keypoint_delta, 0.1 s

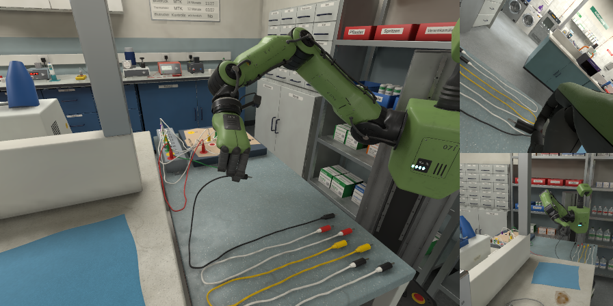R 5 271 416, -13 98 -13, 23 -10 -97, 0, tips 17 37 107, 19 52 108, 7 45 63, -10 43 56. Base. Camera 411, 0 45 89, 100 -1 0

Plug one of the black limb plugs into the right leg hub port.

R475484495470494495468493495t501506497i501495497m500499503r500499502 B500500500
